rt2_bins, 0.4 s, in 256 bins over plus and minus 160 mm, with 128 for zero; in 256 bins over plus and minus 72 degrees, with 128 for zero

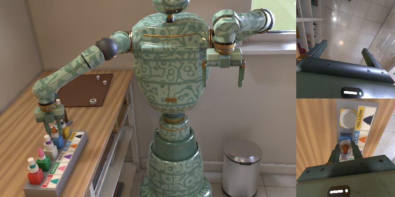R 511 -467 995, 1 0 -100, -29 96 0, 35. L 534 207 1239, 0 0 -100, 0 100 0, 110. Base. Camera 1537 102 1746, -86 -14 -49, -12 99 -6

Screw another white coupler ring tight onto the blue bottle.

0 128 128 128 129 128 44 186 128 128 128 128 128 128 0 128 128 128
